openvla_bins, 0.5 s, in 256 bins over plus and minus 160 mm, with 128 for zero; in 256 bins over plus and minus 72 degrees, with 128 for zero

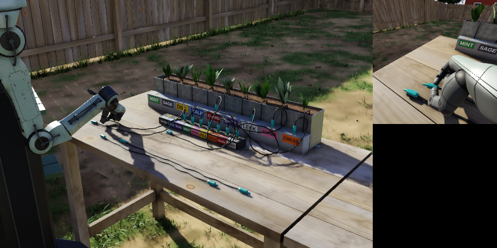R -386 -14 2017, -42 70 57, 51 -34 79, 0, tips 22 40 129, 25 66 131, 8 53 79, -13 49 71. Base. Camera 760, -3 -92 -38

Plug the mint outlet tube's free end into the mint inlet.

132 45 122 130 126 102 0 128 132 126 129 124 125 128 129 127 128 130 127 128 128 128
